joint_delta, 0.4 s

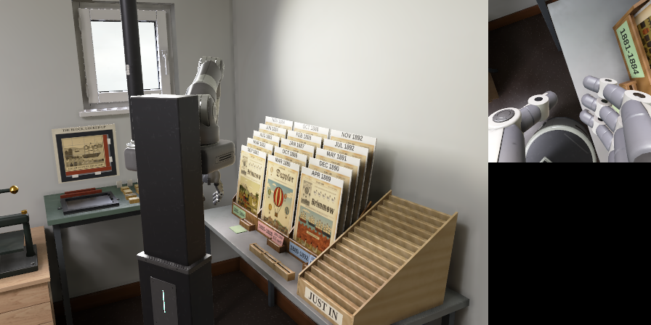R joints -27 64 8 102 36 -5 48, 547 338 164, 24 22 -95, 60 -80 -3, 37, tips 0 -31 176, 30 28 178, 0 29 178, -30 29 178. Torso joints 992. Base. Camera -1078 -909 820, 82 52 -23, 53 -85 -3

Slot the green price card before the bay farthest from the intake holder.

R484498489508314547314499t500500500i500500500m500499499r500500500
